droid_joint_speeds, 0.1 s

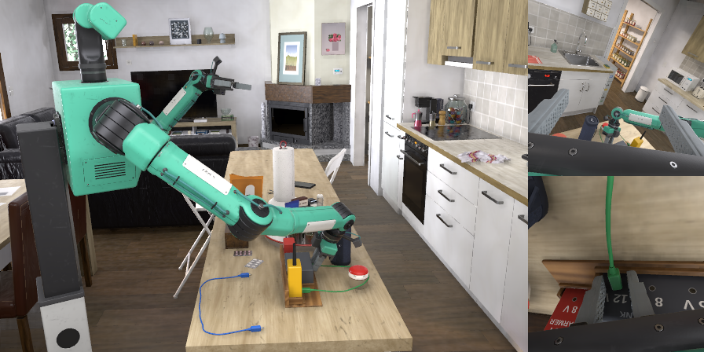R joints 46 22 -47 49 -108 86 35, 657 -228 42, -22 39 -89, -43 -86 -27, 27. L joints 41 44 -7 107 -72 62 -20, 612 241 606, 41 -91 -7, -89 -41 19, 110. Torso joints 920. Base. Camera -142 -1482 767, 43 86 -27, 89 -45 -3

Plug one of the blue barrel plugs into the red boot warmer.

[0.02, 0.05, 0.01, 0.10, 0.02, 0.06, 0.06, 0.76, -0.01, 0.01, 0.01, 0.02, 0.00, 0.00, 0.01, 0.00, 0.000, 0.000, 0.000, 0.00]
